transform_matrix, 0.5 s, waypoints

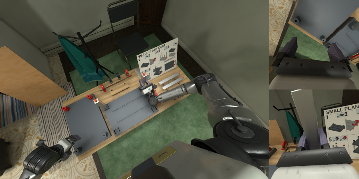R 466 -237 223, 99 1 17, 1 -100 0, 30. L 287 340 265, 8 -2 -100, 47 -88 6, 94. Base. Head -29 69. Camera 209 -27 870, 32 -17 -93, -48 -88 0
right matrix: -0.170 0.009 0.985 0.466 -0.002 -1.000 0.009 -0.237 0.985 0.000 0.170 0.223; gripper: 0.030
left matrix: 0.880 0.469 0.080 0.287 0.472 -0.881 -0.024 0.340 0.060 0.059 -0.996 0.265; gripper: 0.094
base: 0.000 0.000 0.000
head: -0.498 1.201

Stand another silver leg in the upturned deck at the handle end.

right matrix: -0.169 0.009 0.986 0.466 -0.002 -1.000 0.009 -0.236 0.986 -0.001 0.169 0.207; gripper: 0.000
